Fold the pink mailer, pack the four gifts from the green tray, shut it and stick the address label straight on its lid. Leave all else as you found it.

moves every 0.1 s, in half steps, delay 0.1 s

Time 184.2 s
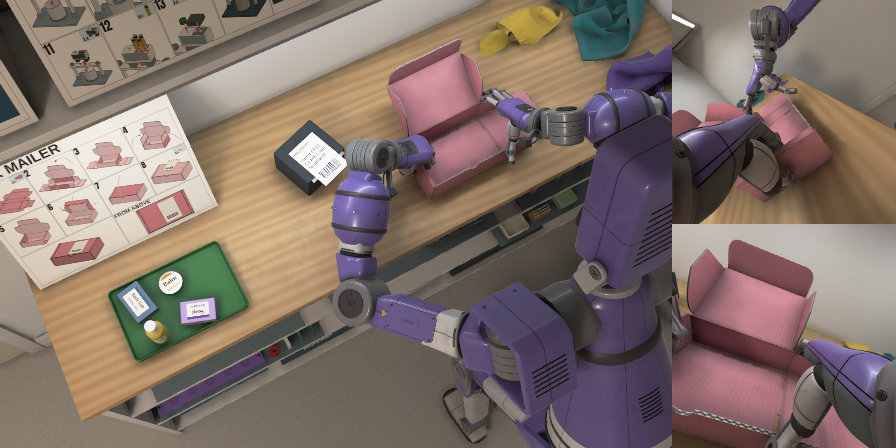C568 R597827440475597496462494593096t515463606i521630607m504631608r488631605e694784428 L552828417513599511415516450009t516463623i523439624m506440624r489455557e520812335

Lt499503501i501497501m500497501r500503501
R498506505497500497500 Lt499505501i500500501m500498501r501504510
R496502506494500496500r500499500 Lt499504501r501504512
R497500508495500498500 Lr501502512
R497498508495500498500t499506504e494488502 Lt500501500r500500510
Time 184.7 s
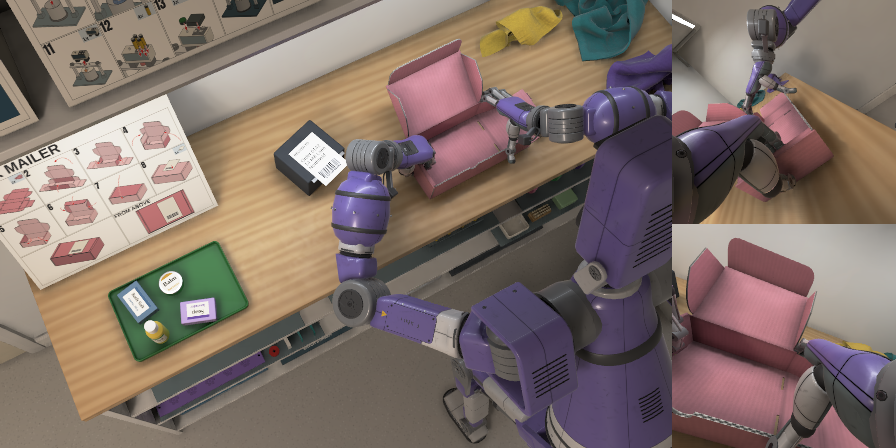C568 R597826440476597494462497593096t514464606i520629608m504631608r487630604e693783428 L552828417513599512415517450017t515469624i523438625m506437625r491461562e520812335

Ri500491505 Lt500499500r499499510
Rt500505503i500492504
Ri501494503r500501500
hold
Rt501504503i501495503 Lt500497500r500497505
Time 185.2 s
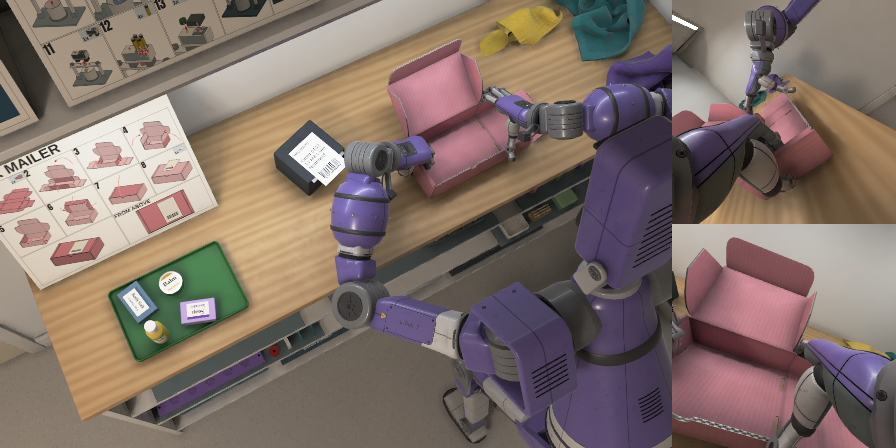C568 R596825441477597492463499593096t514465607i520627608m504631608r487631604e693782428 L551828417513598513415518450016t515468624i523437626m506437625r490462565e520812334

Ri501495503 L505522502t500495500r500498502
Rt501504503i501496503 L505514502t500495500r500498502
L505508502490502497500t500495500
Rt501503502i501497502 L505504502494502496500t500495500
L503502501t500496500r500499502
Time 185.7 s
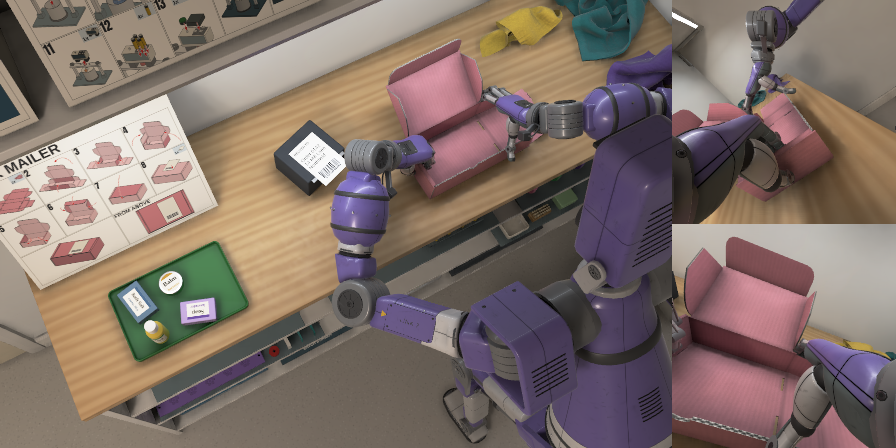C568 R597826441477597492462499593096t515465607i521628608m504631608r488631604e693782428 L552827417514598510415518450010t515463625i523438625m506437625r490460565e520812335

Ri501497502 L503500501t501496498i500503499m500502499
Ri501498502 L503500501t502483493i499509497m500508497r500499499
Lt504469484i498515494m500514493r500500497
Rt501502502 Lt506461477i497519492m499517491r500500497
Ri500498501r500499501 Lr500500497
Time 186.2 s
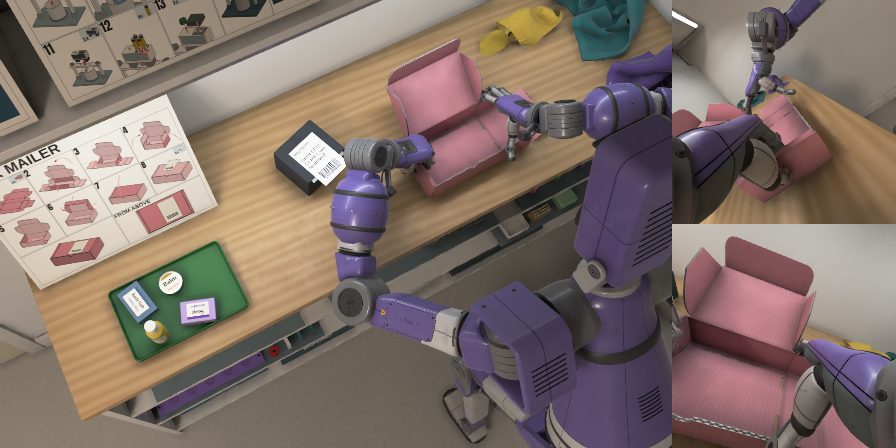C568 R596826441477597492462499593096t514465607i521629608m504631608r488631604e693782428 L552827417514599509415517450004t515460624i523441624m506441623r490459563e520812335

Rt502502501 Lm499516492r500500497
Rt502502501
Rt502502501i500499501 Li497518492r500499497
L503506501498500501500
Rr500498500 L503512501499500503500
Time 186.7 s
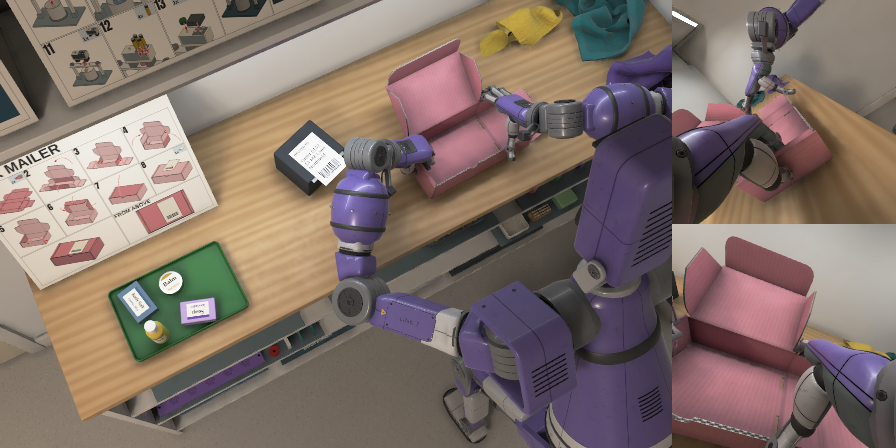C568 R596826441477597492462499593096t515464606i521629608m504631608r488631604e693782428 L552828417514599509415517450003t515459623i524441624m508441624r490458559e520811336

Ri500499501 L503520501498500505500r500499497
Ri500499500 L503526501494500507500
Rt502501501 L504532500492500507500
L503536501494500507500
Rr499500501 L503536501
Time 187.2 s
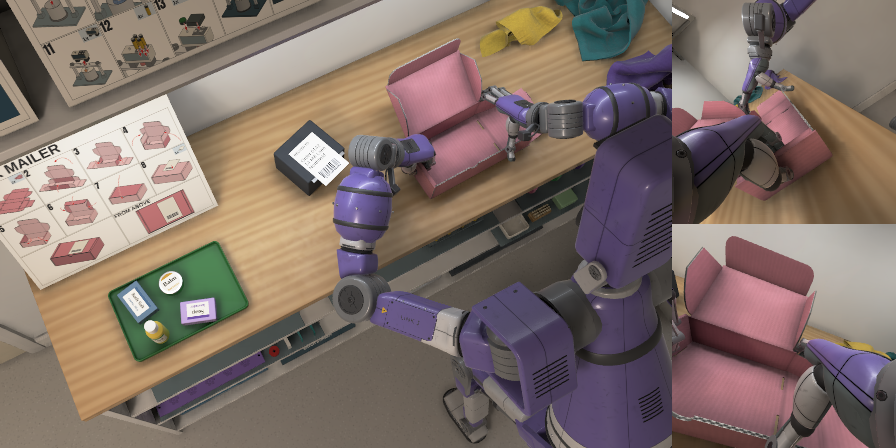C568 R597826441477597492462499593096t515464607i521630607m504631608r488630604e693782428 L552828417509599507415511449003t516459623i524442624m508441623r490457556e520810337

R499502503500500500500
hold
Rt501500500
Rr500499501 Lt503471485i497513495m498512495
Lt501489496i499505498m499504498
Rt499500500 Lt500501500i500499500m500499500
Lt500501500
Ri500498502 L502534499494500500500t500500499i500498500m501498500r500500501
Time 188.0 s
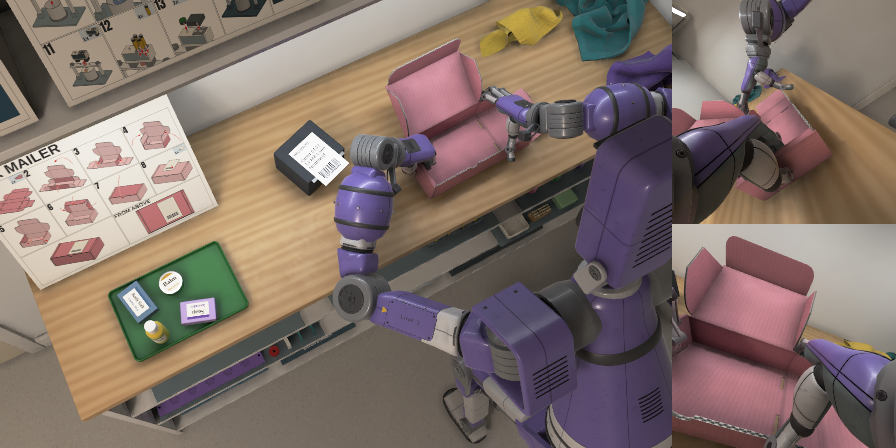C568 R597826441477597492462499592096t516464606i521630607m504631608r487631605e693782428 L552828417508599508414511450007t516463624i524441624m507441623r490457554e520811337

Lt500498499
L499534498m500499500r500500502
Li500502500m500502500
Lt500496499i500503500m500503500
Rt499500500i499499501r501500500 Lm500503500r500500503
Lt500495499
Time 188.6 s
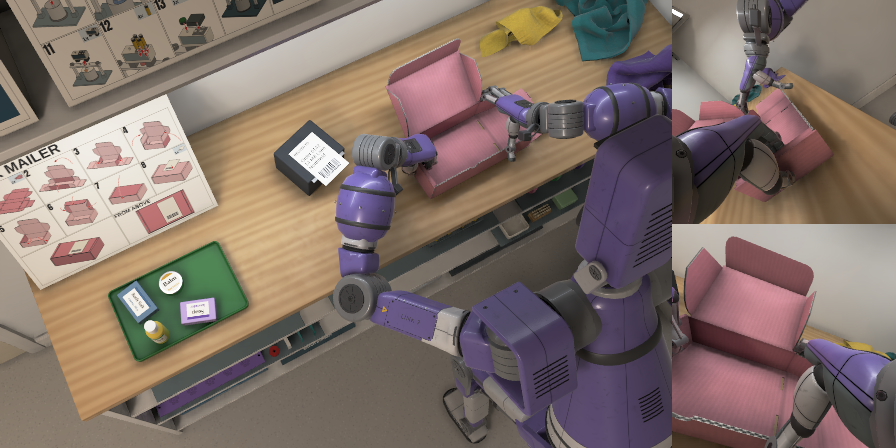C568 R597826441477597492462499593096t516464606i521630607m504631608r487631605e693782428 L553828417507599508414510450008t516464624i524442624m508442623r490457554e520811337

Lt499500500i500499501m498497502r500503513
Lt500493498i499500500m498500501r500503512
Lt502478491i498508497m498508497r500502509
Rr500499500 Lt504465482i497516493m499516492r500499503
Ri500498500 Lt505463479i497518492m499517491r500498500
